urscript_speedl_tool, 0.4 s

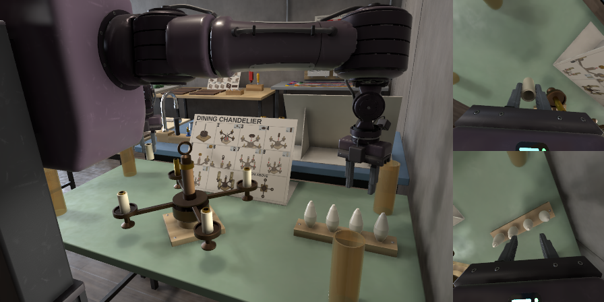R 323 358 703, 0 100 -1, 67 -1 -74, 46. L -301 347 1052, 0 100 -1, 99 0 13, 26. Base. Camera 1308, -2 33 94, 100 5 0

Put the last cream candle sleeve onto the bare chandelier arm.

speedl(in_tool([0.000, 0.000, 0.000, 0.00, 0.00, 0.00]), a=5) # right
rq_move(148) # right
speedl(in_tool([-0.121, 0.166, -0.079, -0.01, -0.02, 0.00]), a=5) # left
rq_move(211) # left
set_base([0.000, 0.000, 0.000])
